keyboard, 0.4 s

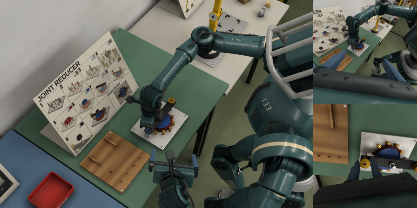R 30 1281 789, 1 100 0, 25 -1 97, 29. L 98 1042 541, 7 51 86, 99 3 -10, 110. Base. Camera 1363, 4 82 58, 100 -4 0

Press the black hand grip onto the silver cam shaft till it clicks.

R> r6 z9
